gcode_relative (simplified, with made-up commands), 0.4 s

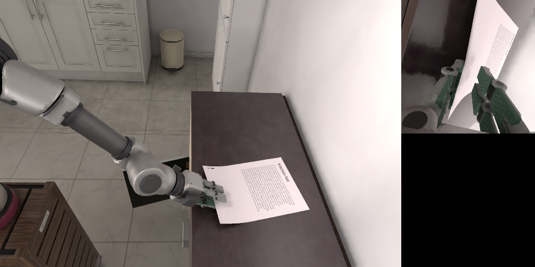R 251 -801 981, 14 -75 -64, 11 -63 77, 25. Camera -159 -710 1684, 69 -6 -72, -3 -100 5

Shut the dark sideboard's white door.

G91 G1 X-0.6 Y11.0 Z1.2 A0.0 B0.0 C0.0 S25.6
